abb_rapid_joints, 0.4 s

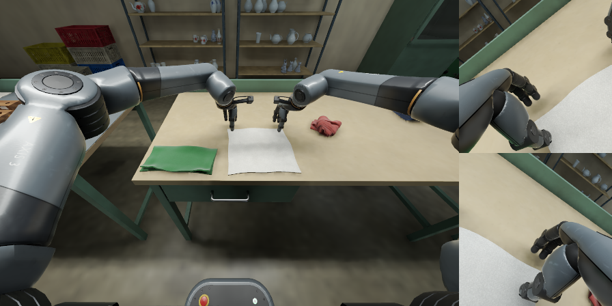R joints 94 65 -99 73 -86 45 -145, 706 -217 846, -1 9 -100, 100 -5 -1, 54, tips 17 11 124, 27 82 125, 6 82 125, -16 82 121. L joints 100 37 -95 62 -93 51 -130, 704 -14 852, -1 -8 -100, -100 5 0, 54, tips 17 -11 123, 27 -82 125, 6 -82 125, -16 -82 121. Torso joints 481. Base. Head 0 45. Camera 132 -1 1238, 71 0 -71, 0 -100 0
T_ROB_R: MoveAbsJ [94.5,65.3,-98.9,73.2,-85.8,44.5,-144.7], vmax, fine, tool0;
T_ROB_R: g_MoveTo 54.2;
T_ROB_R: Set_thumb [16.9,11.1,123.8];
T_ROB_R: Set_index [26.7,81.9,124.6];
T_ROB_R: Set_middle [5.6,81.7,124.6];
T_ROB_R: Set_ring [-15.8,82.5,121.2];
T_ROB_L: MoveAbsJ [99.9,36.7,-95.3,61.8,-92.5,51.2,-129.7], vmax, fine, tool0;
T_ROB_L: g_MoveTo 54.4;
T_ROB_L: Set_thumb [16.7,-11.2,123.4];
T_ROB_L: Set_index [26.8,-82.3,124.5];
T_ROB_L: Set_middle [5.6,-82.0,124.7];
T_ROB_L: Set_ring [-15.7,-82.1,121.2];
Set_torso [480.7];
Set_base [0.0,0.0,0.0];
Set_head [0.1,45.1];

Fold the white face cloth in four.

T_ROB_R: MoveAbsJ [90.7,62.9,-99.1,70.3,-86.3,41.2,-145.5], vmax, fine, tool0;
T_ROB_R: g_MoveTo 54.4;
T_ROB_R: Set_thumb [16.9,11.2,123.8];
T_ROB_R: Set_index [27.2,82.6,125.1];
T_ROB_R: Set_middle [5.6,81.8,124.7];
T_ROB_R: Set_ring [-15.7,82.6,121.2];
T_ROB_L: MoveAbsJ [96.9,33.1,-96.1,57.9,-93.8,48.5,-129.7], vmax, fine, tool0;
T_ROB_L: g_MoveTo 54.3;
T_ROB_L: Set_thumb [16.6,-11.5,123.4];
T_ROB_L: Set_index [27.3,-82.2,124.6];
T_ROB_L: Set_middle [5.6,-81.8,124.6];
T_ROB_L: Set_ring [-15.4,-82.2,121.2];
